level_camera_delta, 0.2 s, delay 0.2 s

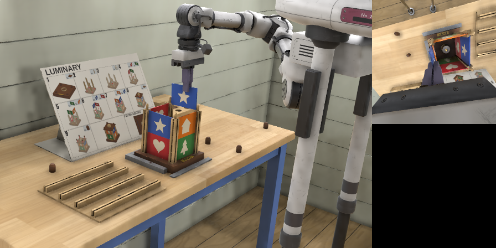R 35 438 1587, 4 100 -5, -60 -2 -80, 2. Base. Camera 1509, 2 33 94, 100 -7 0

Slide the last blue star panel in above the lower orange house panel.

R499506499500500500498 B500500500
